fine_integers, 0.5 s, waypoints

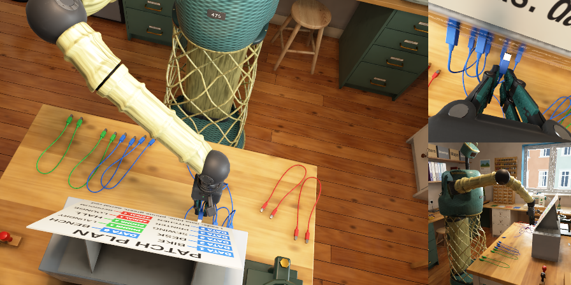R 746 93 163, 10 0 -99, 2 -100 0, 13. Base. Camera 1090 76 1146, -50 1 -86, -19 98 12
74595,9296,16284,31348,389,1643,1316,0,0,0

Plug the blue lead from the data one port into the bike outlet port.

75418,9251,16284,31343,383,1627,15,2,0,1
